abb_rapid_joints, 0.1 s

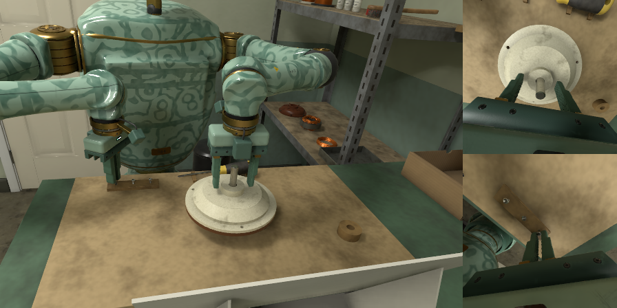R joints 96 46 -91 142 -133 110 12, 334 -156 44, -1 0 -100, 76 -65 0, 8. L joints 108 22 -90 93 131 -112 95, 520 66 108, 0 0 -100, 22 98 0, 64. Torso joints 227. Base. Camera 997 -196 471, -77 41 -48, 42 90 9
T_ROB_R: MoveAbsJ [96.4,45.7,-91.1,142.0,-132.6,109.9,11.5], vmax, fine, tool0;
T_ROB_R: g_MoveTo 7.8;
T_ROB_L: MoveAbsJ [107.5,21.6,-90.0,93.2,130.5,-111.7,95.4], vmax, fine, tool0;
T_ROB_L: g_MoveTo 63.7;
Set_torso [226.6];
Set_base [0.0,0.0,0.0];

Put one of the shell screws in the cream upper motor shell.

T_ROB_R: MoveAbsJ [98.6,42.2,-89.0,139.0,-129.7,111.6,11.0], vmax, fine, tool0;
T_ROB_R: g_MoveTo 0.0;
T_ROB_L: MoveAbsJ [111.7,21.6,-89.4,92.1,136.1,-114.7,95.9], vmax, fine, tool0;
